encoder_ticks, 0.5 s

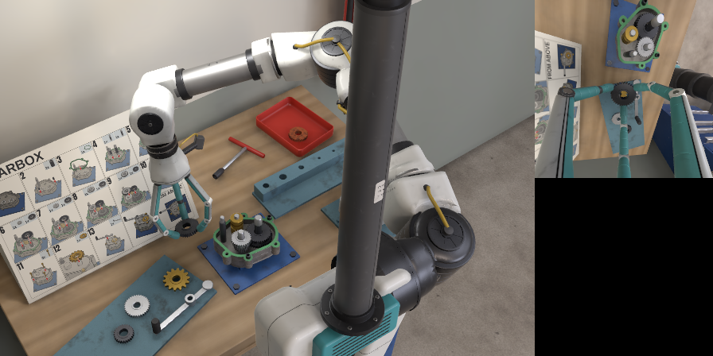R joints 111 16 -115 85 -62 81 78, 484 17 146, -19 -7 -98, -94 31 16, 43, tips 0 -28 199, 24 13 199, -25 14 199. Torso joints 326. Base. Camera -408 406 1342, 56 -37 -74, -54 -84 1
3315,2234,737,3011,1338,2974,2932,43,0,-28,199,24,13,199,-25,14,199,326,0,0,2048

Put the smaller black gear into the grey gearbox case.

3385,2534,738,3313,1188,2923,2675,28,0,-22,198,16,10,197,-17,9,197,326,0,0,2048
